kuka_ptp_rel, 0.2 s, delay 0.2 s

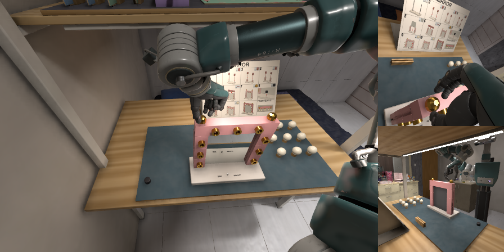R joints 137 41 -118 124 -87 101 -51, 441 -166 302, 0 0 -100, 54 -84 0, 30, tips 13 24 124, 24 70 126, 5 68 125, -10 41 58, -22 41 52. Torso joints 648. Base. Head -17 45. Camera 131 -27 592, 68 -21 -71, -29 -96 0

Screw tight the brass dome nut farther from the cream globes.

PTP_REL {A1 -1.31, A2 9.24, A3 2.23, A4 2.19, A5 -2.79, A6 -9.95, A7 -24.14}
GRIP(31.9)
SET_little({little_x 0.2, little_y -0.9, little_z 3.5})
